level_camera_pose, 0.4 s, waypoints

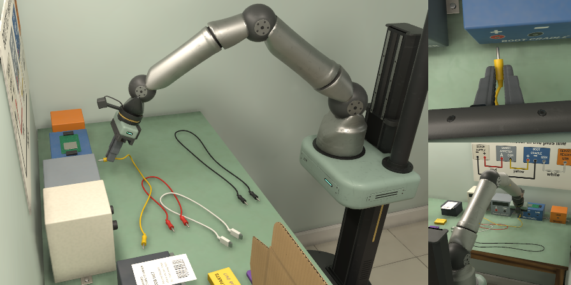R -272 687 1163, -42 89 -15, -35 -1 94, 10. Base. Camera 743, 2 48 88, 100 -4 0
R432672541458589485465499594010 B500500500

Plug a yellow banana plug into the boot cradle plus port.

R431672541458589484466500594000
